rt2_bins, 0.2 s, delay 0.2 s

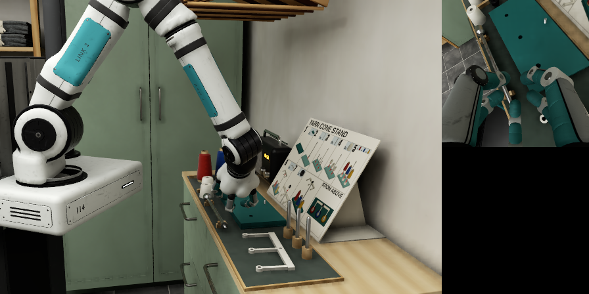R 383 314 102, -25 67 -70, 48 -54 -69, 35, tips 0 -25 146, 24 -8 147, 15 20 147, -15 20 147, -24 -8 147. Base. Camera 691 -740 463, -31 93 -20, 95 32 1

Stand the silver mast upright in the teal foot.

0 111 146 123 122 135 128 199 128 128 128 128 128 128 128 128 128 128 128 128 128 128 128 128 128 128
